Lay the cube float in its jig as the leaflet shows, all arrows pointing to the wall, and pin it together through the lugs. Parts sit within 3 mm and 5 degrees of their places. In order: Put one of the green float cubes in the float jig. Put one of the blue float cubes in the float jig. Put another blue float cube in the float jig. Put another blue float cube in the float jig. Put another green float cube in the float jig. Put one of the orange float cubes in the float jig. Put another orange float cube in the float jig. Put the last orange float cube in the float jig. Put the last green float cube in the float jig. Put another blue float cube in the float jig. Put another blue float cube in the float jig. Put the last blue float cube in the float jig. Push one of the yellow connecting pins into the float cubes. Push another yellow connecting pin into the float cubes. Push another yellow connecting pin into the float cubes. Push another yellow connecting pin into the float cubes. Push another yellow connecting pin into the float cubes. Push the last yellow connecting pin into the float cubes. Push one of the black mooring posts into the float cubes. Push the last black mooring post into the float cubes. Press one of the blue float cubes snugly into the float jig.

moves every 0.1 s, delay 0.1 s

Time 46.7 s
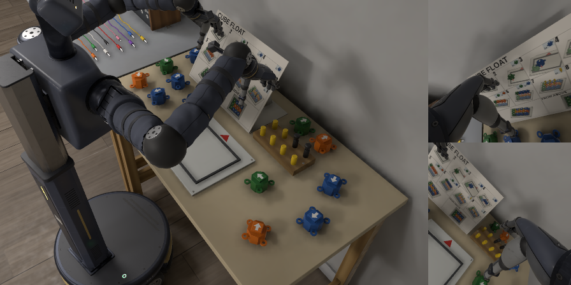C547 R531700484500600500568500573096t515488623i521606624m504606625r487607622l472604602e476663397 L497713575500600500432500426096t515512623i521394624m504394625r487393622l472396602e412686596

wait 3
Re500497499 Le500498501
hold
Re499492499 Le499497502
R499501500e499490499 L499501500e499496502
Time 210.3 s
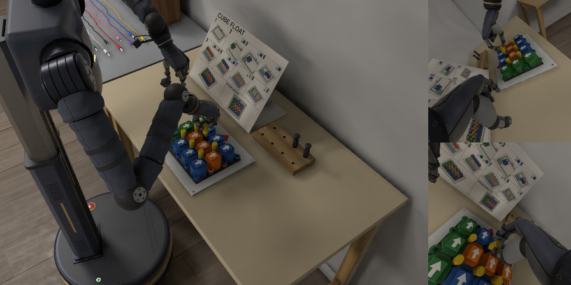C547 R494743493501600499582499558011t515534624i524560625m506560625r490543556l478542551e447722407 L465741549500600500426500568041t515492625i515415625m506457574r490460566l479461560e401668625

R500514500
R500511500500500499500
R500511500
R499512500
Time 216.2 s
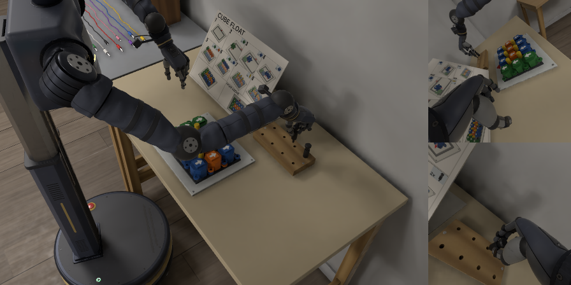C547 R568744490501600500579499562011t515533624i524558625m506560625r490540558l479540553e483701433 L465741549500600500426500568041t515492625i515415625m506457574r490460566l479461560e401668625

R445479499500477501500r500501499
R439491499500474501500
R437499499500474501500
R437501499500474501500t501511497r499501499l500501499
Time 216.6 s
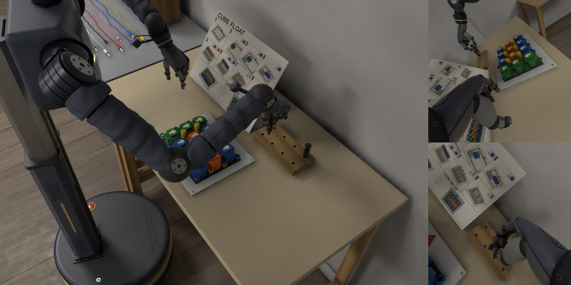C547 R544737490501600500554499584011t515533624i524558625m506560625r490541557l478541551e477704418 L465741548500600500426500568041t515492625i515415625m506457574r490460566l479461560e401668625

R437501499500473502500
R436500499500473502500r499501499
R436500499500473501500t501510497r500501499
R437501499500473501500
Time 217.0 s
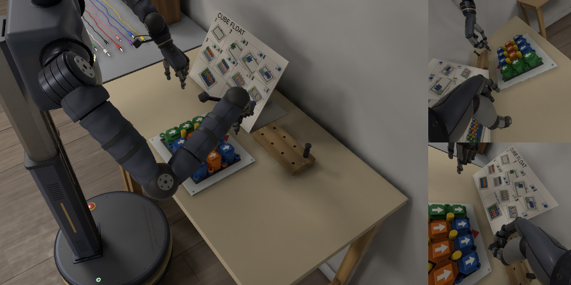C547 R517737489501600500517500599011t515533624i524558625m506560625r490542556l478542551e469707406 L465741548500600500426500568041t515492625i515415625m506457574r490460566l479461560e401668625

R437501499500473501500
R437501499500474501500
R436501499500474501500
R437502499500474502500
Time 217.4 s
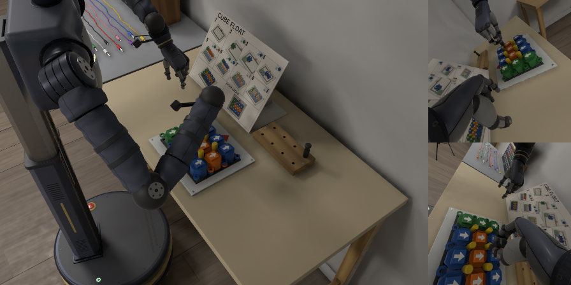C547 R489737489501600500477500597011t515533624i524558625m506560625r490543556l478542550e463707399 L465741548500600500426500568041t515492625i515415625m506457574r490460566l479461560e401668625

R443505500500476502500
R451509500500479501500
R467509500500486501500
R482507500500492501500
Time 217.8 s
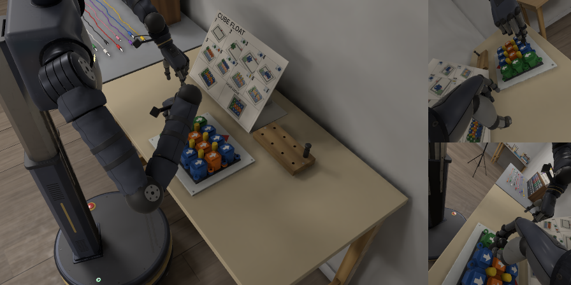C547 R466739488501600500447500584011t515533624i524558625m506560625r490543556l478542550e459709397 L465741549500600500426500568041t515492625i515415625m506457574r490460566l479461560e401668625

R493504500
hold
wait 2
R500500500
hold
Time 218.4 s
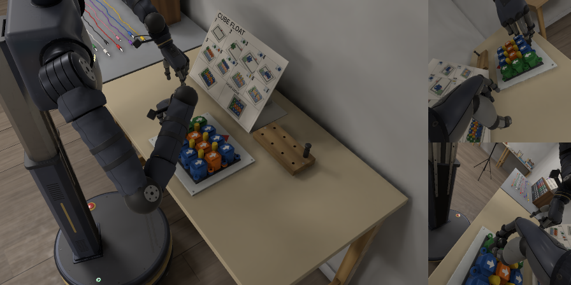C547 R463741488500600500443500582011t515533624i524558625m506560625r490543556l478542550e458709397 L465741549500600500426500568041t515492625i515415625m506457574r490460566l479461560e401668625

hold
R500506499
R500513498501500499500
R500516499
R499517500
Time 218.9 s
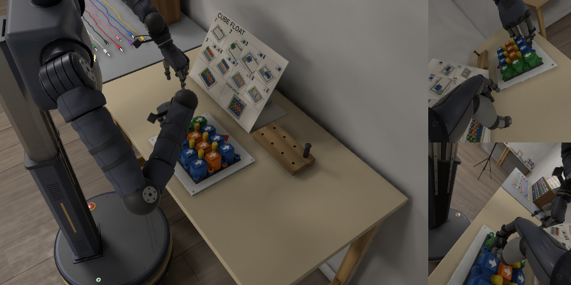C547 R463744488500600501443500582011t515533624i524558625m506560625r490543556l478542550e457710396 L465741549500600500426500568041t515492625i515415625m506457574r490460566l479461560e401668625

R500514500501500500500
R500510500
R500510500
R500512500
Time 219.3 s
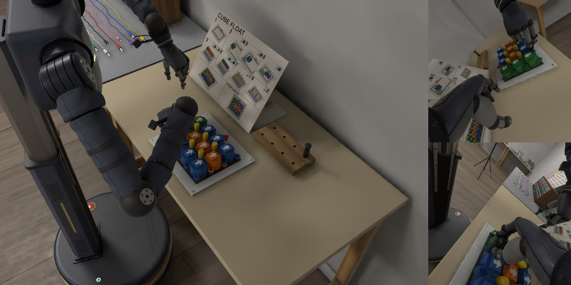C547 R463750488500600502443499582011t515533624i524558625m506560625r490543556l478542550e455711395 L465741549500600500426500568041t515492625i515415625m506457574r490460566l479461560e401668625

R499510500
R499507500
R500504500
hold
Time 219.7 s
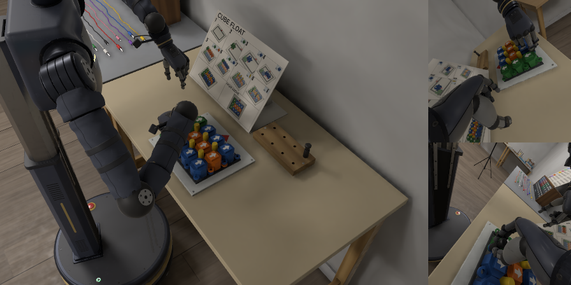C547 R463754488500600502443499582011t515533624i524558625m506559624r490543556l478542550e454712395 L465741549500600500426500568041t515492625i515415625m506457574r490460566l479461560e401668625

hold
Rt500505499i499497499m500497499
R501500499t500499500i500499500m500499500
R501499499t500498500i500502500m500502500
R500498500t500498500i500503500m500503500
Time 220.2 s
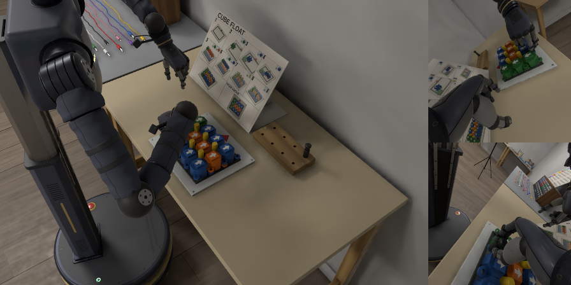C547 R463754488500600502443499582013t515531624i524559625m506560625r490543556l478542550e454712395 L465741549500600500426500568041t515492625i515415625m506457574r490460566l479461560e401668625

R500494500499500500500t500497500i500504500m500504500
R500489500498500500500t500493500i500510500m500508500r500499502l500499501
R500480501m500508500r500498506l501497503
R501473501i500507500r500499504l500498504
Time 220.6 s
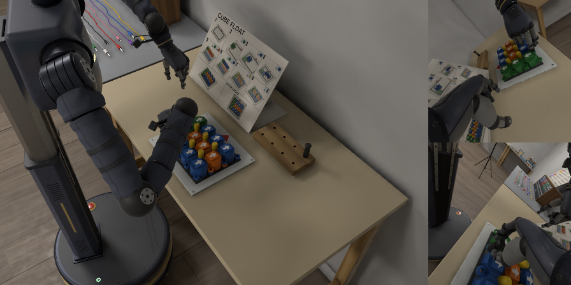C547 R463750488500600500443500582025t515526624i524566625m506566625r490542557l478542551e455711396 L465741548500600500426500568041t515492625i515415625m506457574r490460566l479461560e401668625

R505477499500502500500r500497504l501498506
R513486499500505500500r500499505
R527494497500511501500l501500504
R542499496500516501500l500500502
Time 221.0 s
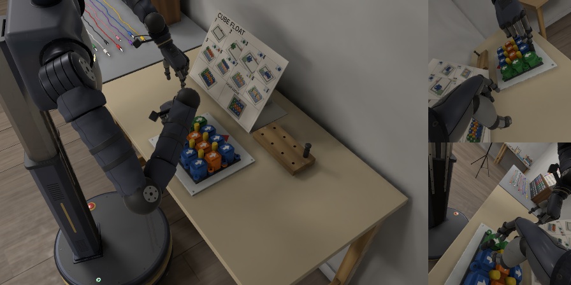C547 R466742488501600500446500584032t515524624i524570625m506570625r490539562l478539557e458709396 L465741549500600500426500568041t515492625i515415625m506457574r490460566l479461560e401668625

R553500496500520500500r500500502l500500502e504498501
R558500496500522500500
R559500495500523500500r500500501
R560500495500523499500
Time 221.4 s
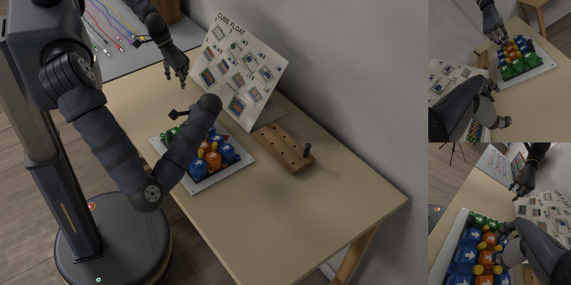C547 R491742486499600500476500597032t515523624i524570625m506570625r490540566l478539559e460708396 L465741548500600500426500568041t515492625i515415625m506457574r490460566l479461560e401668625

R559500495499523499500
R559500495500523499500
R559500495500523499500
R559500496500523499500
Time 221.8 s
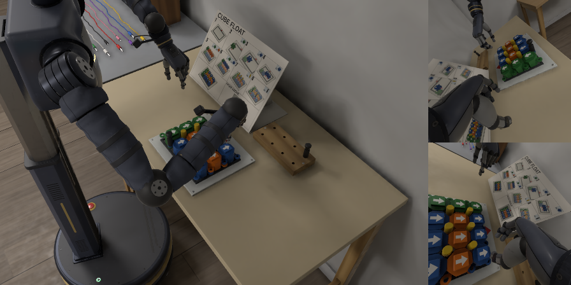C547 R517742484499600500511500599032t515523624i524570625m506570625r490540566l478539560e465707400 L465741549500600500426500568041t515492625i515415625m506457574r490460566l479461560e401668625

R560499496500523499500
R560499496500523499500
R559500495499523499500
R559500495499523499500
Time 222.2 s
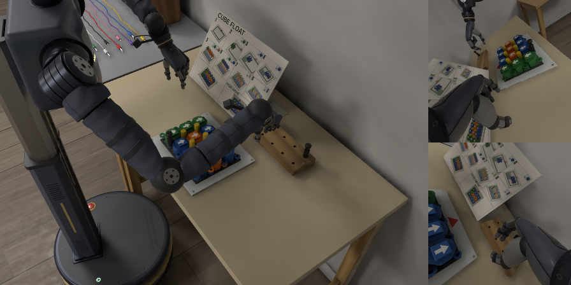C547 R543742482499600500544500590032t515523624i524570625m506570625r490540566l478539560e473705409 L465741549500600500426500568041t515492625i515415625m506457574r490460566l479461560e401668625

R560500496500523498500
R558501496500523498500
R553504496499521499500
R545507497499518499500
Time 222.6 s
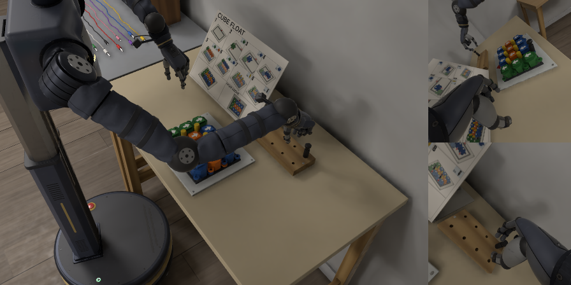C547 R569742479499600501572500569032t515523624i524570625m506570625r490540566l478539560e482699422 L465741549500600500426500568041t515492625i515415625m506457574r490460566l479461560e401668625

R530508499499512499500
R515506500499506498500
R506503499
hold
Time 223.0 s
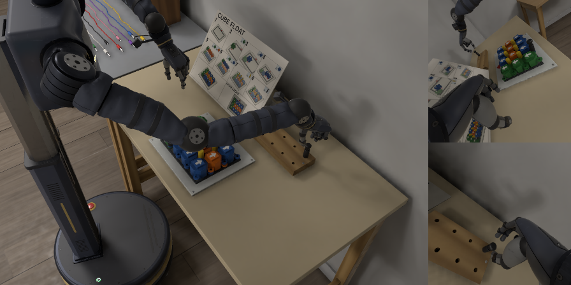C547 R580745479500600500582501557032t515523624i524570625m506570625r490540566l478539560e488693434 L465741549500600500426500568041t515492625i515415625m506457574r490460566l479461560e401668625

hold
R499500501500500500500
hold
R500500500
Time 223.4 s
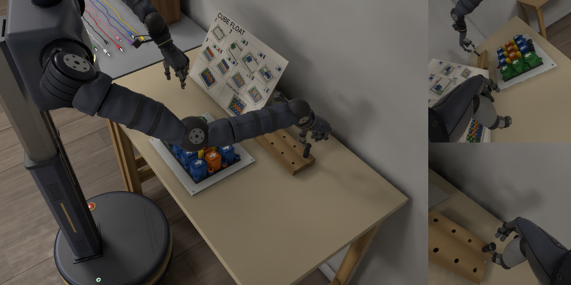C547 R580745479500600500582500557032t515523624i524570625m506570625r490540566l478539560e488693434 L465741548500600500426500568041t515492625i515415625m506457574r490460566l479461560e401668625

hold
hold
R499504500
R499510501t500502500i500498500m501498500
R499517500t500504500m501499500
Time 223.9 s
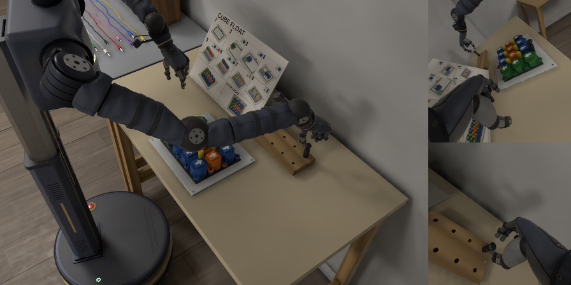C547 R580745479500600500582500557032t515523624i524570625m506570625r490540566l478539560e488693434 L465741548500600500426500568041t515492625i515415625m506457574r490460566l479461560e401668625

R500519500t500502500i500498500m500498500
R500519500t500503500i500496500m500496500
R500516500t500507500i500496500m500492500
R500511500t500503500i500496500m500496500
